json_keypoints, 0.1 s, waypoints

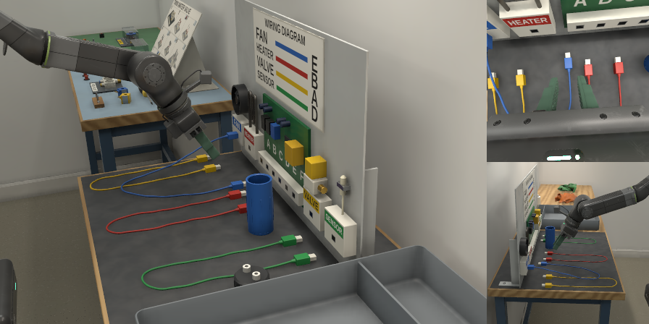R 636 -20 964, 52 1 -85, 1 -100 0, 29. Base. Camera 335 -1255 1470, 27 88 -39, 95 -31 -5
{"arm": {"points": [573.2, -20.8, 1066.1, 635.3, 4.6, 963.7, 635.8, -44.2, 963.6]}, "base": [0.0, 0.0, 0.000]}

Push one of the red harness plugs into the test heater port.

{"arm": {"points": [565.8, -57.1, 1049.9, 628.1, -32.9, 947.2, 628.0, -81.6, 947.2]}, "base": [0.0, -0.4, 0.000]}
